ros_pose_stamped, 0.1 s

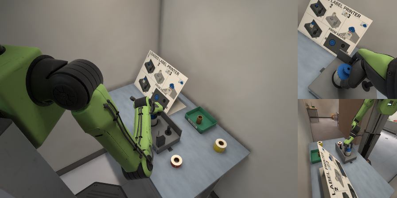R 428 -319 112, 10 11 -99, 75 -66 0, 35, tips 15 13 124, 14 81 126, 6 45 62, -10 43 56. Base. Camera -226 -384 859, 72 10 -68, 14 -99 1
pose: {position: {x: 0.4283, y: -0.3189, z: 0.1119}, orientation: {x: -0.908, y: -0.411, z: -0.067, w: 0.032}}
gripper: {position: 0.0348}
thumb: {thumb_x: 0.0152, thumb_y: 0.0133, thumb_z: 0.1244}
index: {index_x: 0.0141, index_y: 0.0809, index_z: 0.1255}
middle: {middle_x: 0.0062, middle_y: 0.0452, middle_z: 0.0625}
ring: {ring_x: -0.0103, ring_y: 0.0431, ring_z: 0.0555}
base: {forward: 0.0000, left: 0.0000, turn_left: 0.000}

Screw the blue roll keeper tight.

pose: {position: {x: 0.4284, y: -0.3183, z: 0.1118}, orientation: {x: -0.909, y: -0.410, z: -0.067, w: 0.032}}
gripper: {position: 0.0374}
thumb: {thumb_x: 0.0162, thumb_y: 0.0108, thumb_z: 0.1244}
index: {index_x: 0.0141, index_y: 0.0834, index_z: 0.1255}
middle: {middle_x: 0.0062, middle_y: 0.0444, middle_z: 0.0630}
ring: {ring_x: -0.0103, ring_y: 0.0423, ring_z: 0.0562}
base: {forward: 0.0001, left: 0.0000, turn_left: 0.000}
